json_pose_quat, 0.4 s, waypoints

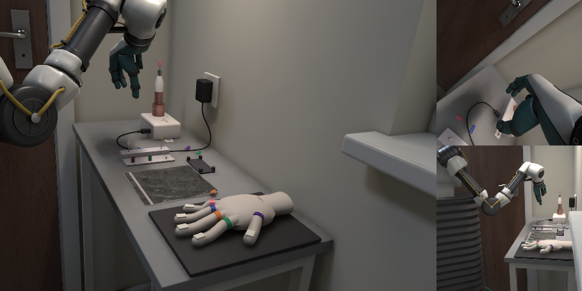R 532 -166 152, 23 2 -97, 36 93 10, 60, tips 15 10 124, 23 84 125, 6 84 125, -10 40 66, -21 40 59. Base. Camera -149 -781 345, 83 44 -34, 49 -87 9
{"arm": {"position": [0.532, -0.166, 0.152], "rotation": [0.113, 0.186, 0.976, 0.032], "gripper": 0.060, "thumb": [0.015, 0.010, 0.124], "index": [0.023, 0.084, 0.125], "middle": [0.006, 0.084, 0.125], "ring": [-0.010, 0.040, 0.066], "little": [-0.021, 0.040, 0.059]}, "base": [0.000, 0.000, 0.000]}

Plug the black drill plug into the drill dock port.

{"done": true}
